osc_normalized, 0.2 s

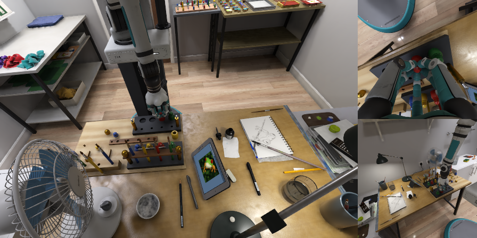R 402 142 68, 5 3 -100, 98 20 5, 13, tips 0 -15 146, 13 -5 146, 8 12 147, -9 11 147, -13 -5 146. Base. Camera 964 244 668, -65 -2 -76, 6 100 -7

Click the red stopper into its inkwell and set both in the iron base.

[0.000, 0.000, 0.000, 0.000, 0.000, 0.000, 0.83, 0.000, -0.020, 0.002, 0.025, -0.005, 0.004, 0.010, 0.016, 0.006, -0.016, 0.015, 0.005, -0.019, -0.006, 0.006, 0.000, 0.000, 0.000]
